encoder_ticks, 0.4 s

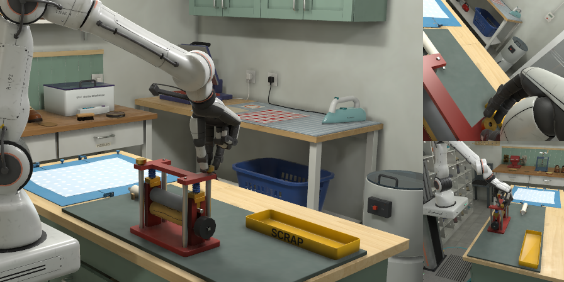R joints 24 2 116 28 49 -86, 573 -110 241, 1 -1 -100, 92 38 0, 20, tips 21 46 176, 33 87 178, 9 88 178, -14 61 79, -31 60 72. Torso joints 578. Base. Camera -561 -1325 660, 67 71 -21, 73 -68 1
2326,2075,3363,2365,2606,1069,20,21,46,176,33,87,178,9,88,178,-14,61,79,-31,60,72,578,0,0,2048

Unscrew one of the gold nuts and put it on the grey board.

2358,2229,3171,2238,2987,584,5,20,60,172,32,81,176,9,81,175,-15,61,79,-30,59,72,578,0,0,2048
